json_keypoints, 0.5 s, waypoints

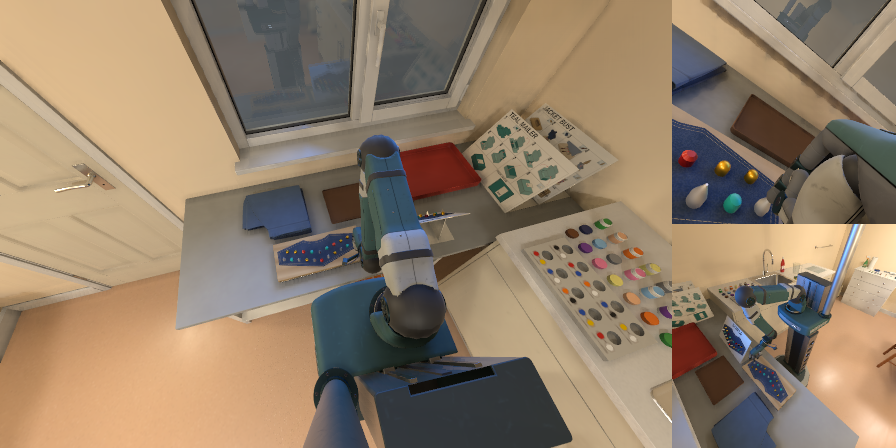R 415 2 60, 28 6 -96, 95 -14 27, 0, tips 21 44 80, 17 47 124, 6 43 74. Base. Camera 6 161 934, 50 -9 -86, -19 -98 0
{"arm": {"points": [380.5, -5.2, 174.4, 405.0, 3.3, 56.8, 424.1, 0.4, 62.3], "thumb": [20.9, 44.4, 80.5], "index": [17.3, 47.3, 124.4], "middle": [6.1, 43.4, 74.2]}, "base": [0.0, 0.0, 0.000]}

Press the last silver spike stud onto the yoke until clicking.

{"arm": {"points": [380.5, -5.9, 183.0, 404.5, 2.5, 65.3, 423.6, -0.4, 70.7], "thumb": [21.7, 44.8, 80.4], "index": [17.3, 48.3, 124.3], "middle": [6.1, 43.2, 75.0]}}
